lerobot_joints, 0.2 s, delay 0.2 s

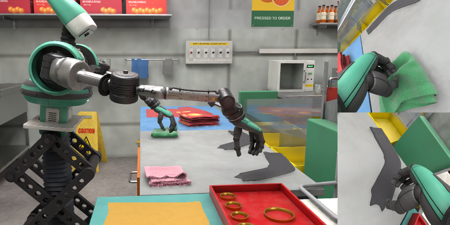R joints 82 36 -76 37 95 -52 -29, 702 -338 894, -2 -1 -100, 92 40 -2, 39, tips 15 20 124, 21 74 125, 4 74 125, -13 74 122, -28 76 109. L joints 60 80 -79 117 44 -43 51, 465 307 828, -1 -2 -100, -100 8 1, 8, tips 17 -43 119, 21 -64 123, 4 -69 124, -12 -69 122, -27 -71 109. Torso joints 262. Base. Camera 349 -1511 1240, 7 98 -17, 100 -7 0
{"right_j1.pos": 82.3, "right_j2.pos": 35.6, "right_j3.pos": -76.3, "right_j4.pos": 37.5, "right_j5.pos": 94.8, "right_j6.pos": -51.8, "right_j7.pos": -28.6, "right_grip.pos": 40, "right_thumb_x.pos": 14.9, "right_thumb_y.pos": 20.2, "right_thumb_z.pos": 124.3, "right_index_x.pos": 21.0, "right_index_y.pos": 73.6, "right_index_z.pos": 125.3, "right_middle_x.pos": 3.9, "right_middle_y.pos": 73.9, "right_middle_z.pos": 125.0, "right_ring_x.pos": -12.8, "right_ring_y.pos": 74.0, "right_ring_z.pos": 121.6, "right_little_x.pos": -27.5, "right_little_y.pos": 75.8, "right_little_z.pos": 109.3, "left_j1.pos": 59.9, "left_j2.pos": 80.2, "left_j3.pos": -79.0, "left_j4.pos": 116.8, "left_j5.pos": 44.3, "left_j6.pos": -42.7, "left_j7.pos": 50.9, "left_grip.pos": 9, "left_thumb_x.pos": 16.8, "left_thumb_y.pos": -43.3, "left_thumb_z.pos": 118.9, "left_index_x.pos": 21.0, "left_index_y.pos": -63.7, "left_index_z.pos": 123.4, "left_middle_x.pos": 4.1, "left_middle_y.pos": -69.4, "left_middle_z.pos": 123.7, "left_ring_x.pos": -12.3, "left_ring_y.pos": -69.0, "left_ring_z.pos": 121.6, "left_little_x.pos": -27.2, "left_little_y.pos": -70.7, "left_little_z.pos": 109.3, "t1.pos": 262.0, "forward.pos": 0.0, "left.pos": 0.0, "turn_left.pos": 0.0}

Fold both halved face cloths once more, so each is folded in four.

{"right_j1.pos": 82.3, "right_j2.pos": 35.7, "right_j3.pos": -76.3, "right_j4.pos": 37.6, "right_j5.pos": 94.8, "right_j6.pos": -51.8, "right_j7.pos": -28.5, "right_grip.pos": 40, "right_thumb_x.pos": 14.9, "right_thumb_y.pos": 20.2, "right_thumb_z.pos": 124.3, "right_index_x.pos": 21.1, "right_index_y.pos": 74.1, "right_index_z.pos": 125.3, "right_middle_x.pos": 3.7, "right_middle_y.pos": 74.3, "right_middle_z.pos": 124.8, "right_ring_x.pos": -12.8, "right_ring_y.pos": 74.1, "right_ring_z.pos": 121.6, "right_little_x.pos": -27.0, "right_little_y.pos": 75.7, "right_little_z.pos": 109.0, "left_j1.pos": 61.4, "left_j2.pos": 81.2, "left_j3.pos": -77.5, "left_j4.pos": 118.4, "left_j5.pos": 47.5, "left_j6.pos": -45.0, "left_j7.pos": 49.1, "left_grip.pos": 19, "left_thumb_x.pos": 15.0, "left_thumb_y.pos": -32.4, "left_thumb_z.pos": 123.3, "left_index_x.pos": 21.0, "left_index_y.pos": -64.2, "left_index_z.pos": 124.5, "left_middle_x.pos": 4.1, "left_middle_y.pos": -67.7, "left_middle_z.pos": 124.7, "left_ring_x.pos": -12.3, "left_ring_y.pos": -63.6, "left_ring_z.pos": 121.7, "left_little_x.pos": -27.3, "left_little_y.pos": -64.8, "left_little_z.pos": 109.3, "t1.pos": 261.9, "forward.pos": -0.1, "left.pos": 0.0, "turn_left.pos": 0.0}
